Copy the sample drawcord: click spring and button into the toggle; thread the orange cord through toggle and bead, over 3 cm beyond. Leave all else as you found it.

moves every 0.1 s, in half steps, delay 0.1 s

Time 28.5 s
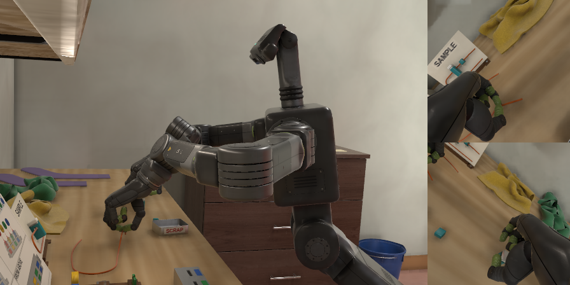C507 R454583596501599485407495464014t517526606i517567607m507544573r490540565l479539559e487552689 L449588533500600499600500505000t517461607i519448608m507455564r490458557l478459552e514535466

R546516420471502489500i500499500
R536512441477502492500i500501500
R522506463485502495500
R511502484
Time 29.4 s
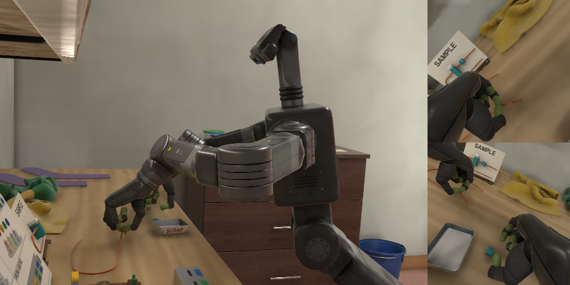C507 R463587579507594466406495468013t517527606i517567607m507543574r490540566l479539559e486560682 L449588533500600499600500505000t517461607i519448608m507455564r490458557l478459552e514535466

R504528488500496500500
R504530488500496500500t501502500i500498500
R503528492t501504501i501492501
R503522496i501493501
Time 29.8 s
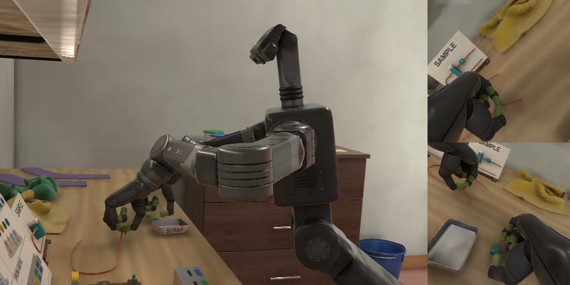C507 R463593577508594467406496465012t517528606i517566607m507543574r490540566l479539559e487563680 L449588533500600499600500505000t517461607i519448608m507455564r490458557l478459552e514535466

R502510500t500503500
Rt500502500i500496500
Rt500502500
Rt500501500i500499499
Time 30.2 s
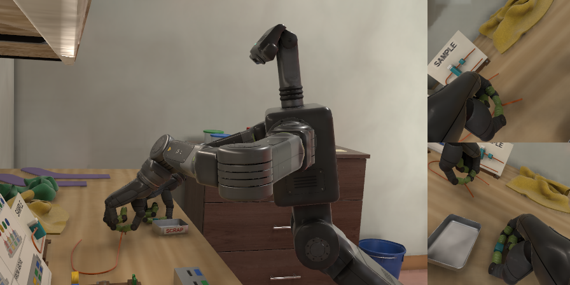C507 R463595576508594467406496465005t518531607i518559609m507543574r490540566l479539559e487564680 L449588533500600499600500505000t517461607i519448608m507455564r490458557l478459552e514535466

Rt500501499i501498498m500500499
Rt500502498i501496497m500500497r500500497l501500497
hold
Rt500503498i500495498m500500497
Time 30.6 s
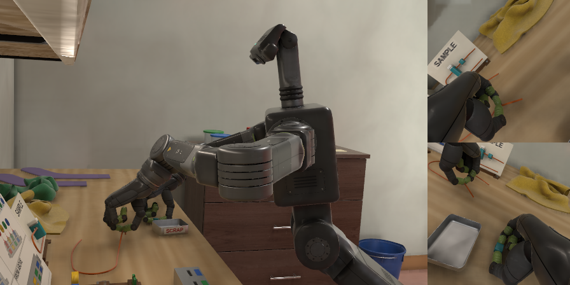C507 R463595576508594467406496465004t518532606i519559607m507543572r491540564l479539558e487564680 L449588533500600499600500505000t517461607i519448608m507455564r490458557l478459552e514535466

Rm500500497r500500497l500500498
Ri501495499m500500497l500500498
R502492502t500502499m500500497r499500497l500500498
R502482502i501495498m500500497r499501497l500501498
